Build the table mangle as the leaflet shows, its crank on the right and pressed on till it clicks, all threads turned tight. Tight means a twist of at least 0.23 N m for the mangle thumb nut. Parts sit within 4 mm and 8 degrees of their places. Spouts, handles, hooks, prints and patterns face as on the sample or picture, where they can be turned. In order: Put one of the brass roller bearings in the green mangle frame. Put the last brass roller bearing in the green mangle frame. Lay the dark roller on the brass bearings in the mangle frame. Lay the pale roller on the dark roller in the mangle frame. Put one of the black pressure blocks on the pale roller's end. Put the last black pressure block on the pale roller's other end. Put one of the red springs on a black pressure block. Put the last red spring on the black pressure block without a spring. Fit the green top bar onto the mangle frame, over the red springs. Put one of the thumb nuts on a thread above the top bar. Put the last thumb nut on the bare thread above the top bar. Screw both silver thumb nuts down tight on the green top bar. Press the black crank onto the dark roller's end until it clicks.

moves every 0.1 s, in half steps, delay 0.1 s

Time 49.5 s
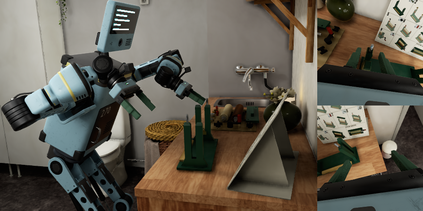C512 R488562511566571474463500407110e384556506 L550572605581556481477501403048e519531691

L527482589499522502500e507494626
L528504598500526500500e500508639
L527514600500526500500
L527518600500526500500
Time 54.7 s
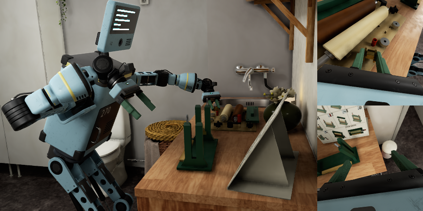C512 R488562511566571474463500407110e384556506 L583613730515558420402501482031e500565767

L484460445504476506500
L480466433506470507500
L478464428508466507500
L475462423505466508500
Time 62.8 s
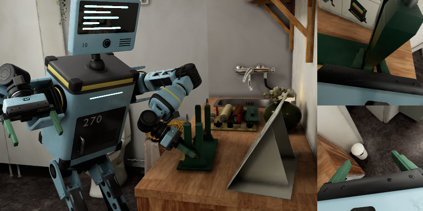C512 R418562455546571446424500435110e324555499 L531609532581556480476500403031e531545596

hold
hold
L497500501500500500517
L497498501
L498482499
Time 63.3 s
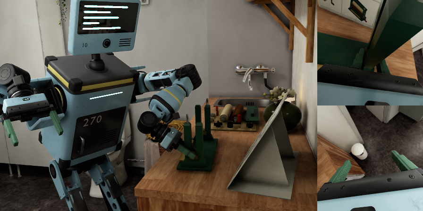C512 R418562455546571446424500435110e324555499 L531610532581556480476500403035e531546596

L501462498e498468506
L501432498
L500408500
L502394501
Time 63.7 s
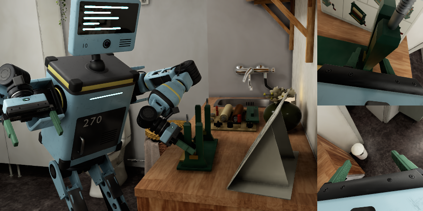C512 R418562455546571446424500435110e324556499 L531602531581556480476500403048e531540597

L502390501
L503390499e491438524
L506394502500498500500
L521408523500492504500
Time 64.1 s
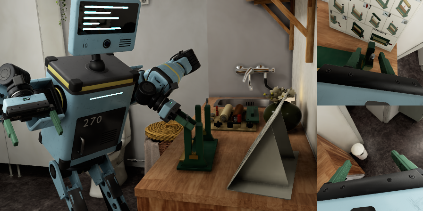C512 R418562455546571446424500435110e324555499 L531578532580556480476500403048e530527603

L540432549502486511524e507450556
L557458570503478516500e517460568
L566480582503474520500e530484573
L569492585502472522500
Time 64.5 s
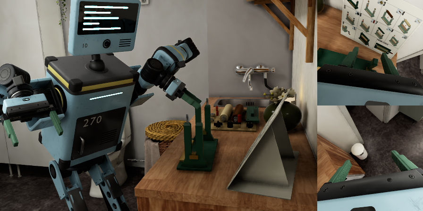C512 R418562455546571446424500435110e324556499 L538562541577562489486499401069e532517614

L569492585501472522500
L567492584499472521500
L567490584499472521500
L567490584499472521500
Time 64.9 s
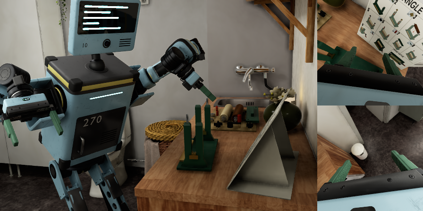C512 R418562455546571446424500435110e324555499 L553561560566575504507499400072e540519631

L567490584497472520500e516512572
L567490584495472519500e512512573
L566488582495472519500e509516561
L567488583494472521500e508520558
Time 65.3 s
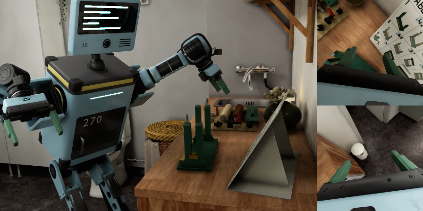C512 R418562455546571446424500435110e324555499 L568559579552585514528499404072e544522647

L568488581492472521500e506520553
L568490581491472518500e503518548
L566490580489472517500e501514543
L566492580489472517500e499512536
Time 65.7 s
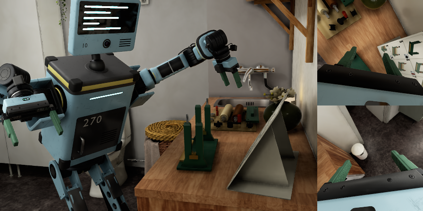C512 R418562455546571446424500435110e324555499 L582556597534592518548499412072e545527659

L568498581487472517500
L569504579487472517500
L567506578486472516500
L567514578486472514500
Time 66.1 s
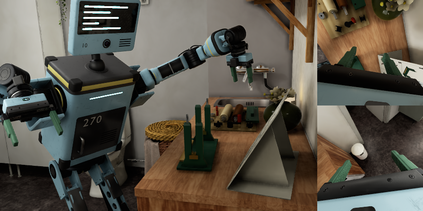C512 R418562455546571446424500435110e324555499 L597556615517598514565499424072e546530665

L568516576485472512500
L560516567486476510500
L553514558488478508500
L539510540492484505500
